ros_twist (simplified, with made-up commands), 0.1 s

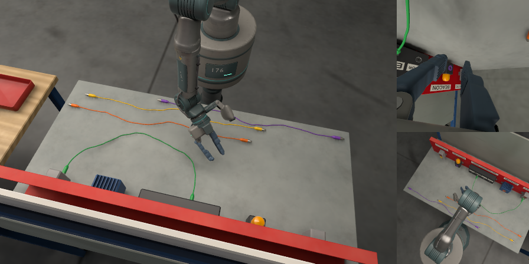R 566 -60 967, 63 47 -62, -46 87 18, 34. Base. Camera 1013 -211 1917, -50 7 -86, 10 100 2

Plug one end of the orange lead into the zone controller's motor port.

twist: {linear: {x: -0.093, y: 0.083, z: -0.019}, angular: {x: -0.01, y: -0.01, z: 0.70}}
gripper: {position: 0.034}
cmd_vel: {linear: {x: 0.000, y: 0.000}, angular: {z: 0.00}}
